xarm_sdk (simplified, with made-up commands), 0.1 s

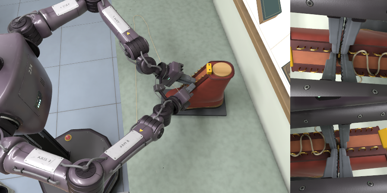R 697 71 196, 61 73 -31, 49 -4 87, 2. L 701 99 195, 87 -9 -49, -49 4 -87, 8. Base. Camera 565 -500 1103, -5 51 -86, 100 -3 -8
right.set_servo_cartesian([696.5, 71.0, 195.7, 109.5, -22.3, 132.4])
right.set_gripper_position(17)
left.set_servo_cartesian([701.1, 99.2, 195.0, -119.2, -0.7, -95.7])
left.set_gripper_position(61)
base.move(0.0, 0.0, 0.0)

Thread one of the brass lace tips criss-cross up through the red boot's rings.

right.set_servo_cartesian([696.7, 71.0, 195.7, 109.5, -22.3, 132.4])
right.set_gripper_position(0)
left.set_servo_cartesian([697.9, 99.6, 196.0, -119.1, -0.7, -95.7])
left.set_gripper_position(69)
base.move(0.1, 0.0, 0.0)
